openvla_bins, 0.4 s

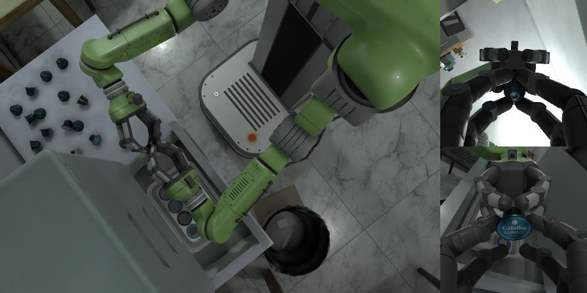R -187 -2 1028, 45 85 26, -65 51 -56, 23, tips 18 -19 146, 18 20 147, -18 14 144, -18 -14 145. L -166 8 1015, -61 -79 -2, -65 52 -55, 1, tips 19 9 146, 18 -8 146, -18 -8 146, -18 10 146. Base. Camera 1230, 0 -8 -100

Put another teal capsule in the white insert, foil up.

127 127 128 128 128 128 17 128 128 128 128 128 128 128 128 128 128 128 128 129 130 128 128 128 128 43 128 132 128 128 123 128 128 124 128 128 132 128 128 128 128
